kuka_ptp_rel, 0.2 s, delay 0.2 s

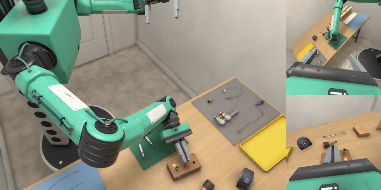R joints 97 45 -126 104 -145 105 132, 629 -438 88, 37 -85 -38, -92 -40 1, 7. L joints 76 23 -38 104 -83 90 -39, 536 2 400, 3 -76 -65, -88 29 -39, 110. Torso joints 574. Camera 483 -776 842, -2 65 -76, 100 2 -1

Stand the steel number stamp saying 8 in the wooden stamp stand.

R: PTP_REL {A1 -0.52, A2 -0.10, A3 -0.08, A4 -0.31, A5 -0.26, A6 -0.23, A7 0.31}
R: GRIP(0.0)
